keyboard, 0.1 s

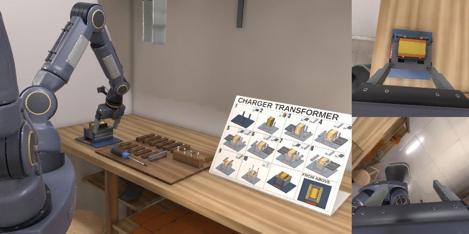R -39 12 614, 0 100 0, 20 0 -98, 110. L -291 421 1431, -32 90 29, 67 0 74, 96. Base. Camera 493, 1 25 97, 100 -3 0

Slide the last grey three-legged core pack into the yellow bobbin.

L> z10
